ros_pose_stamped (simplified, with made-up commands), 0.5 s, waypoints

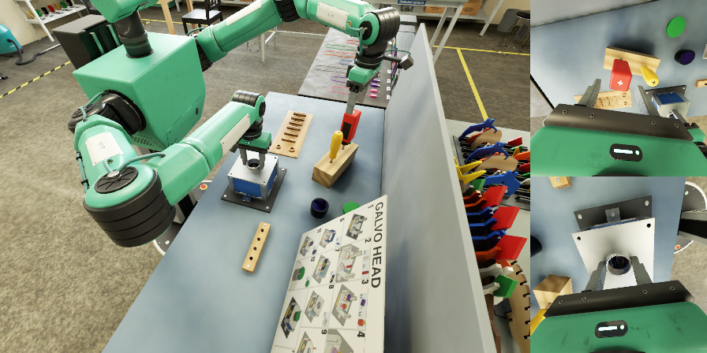R 438 -93 112, 0 0 -100, -100 -1 0, 48. L 701 111 251, -1 1 -100, -33 -94 0, 65. Base. Camera 669 -586 666, -24 61 -75, 94 33 -3
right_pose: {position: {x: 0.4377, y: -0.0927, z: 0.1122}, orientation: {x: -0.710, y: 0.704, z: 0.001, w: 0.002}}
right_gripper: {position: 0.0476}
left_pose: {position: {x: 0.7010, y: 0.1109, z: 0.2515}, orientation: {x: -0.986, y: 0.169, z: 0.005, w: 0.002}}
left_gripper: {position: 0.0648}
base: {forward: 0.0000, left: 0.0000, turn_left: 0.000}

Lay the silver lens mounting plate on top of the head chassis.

right_pose: {position: {x: 0.4374, y: -0.0927, z: 0.1087}, orientation: {x: -0.708, y: 0.707, z: -0.003, w: -0.001}}
right_gripper: {position: 0.0375}
left_pose: {position: {x: 0.7013, y: 0.1118, z: 0.2518}, orientation: {x: -0.986, y: 0.169, z: 0.005, w: 0.002}}
base: {forward: 0.0004, left: 0.0001, turn_left: 0.000}
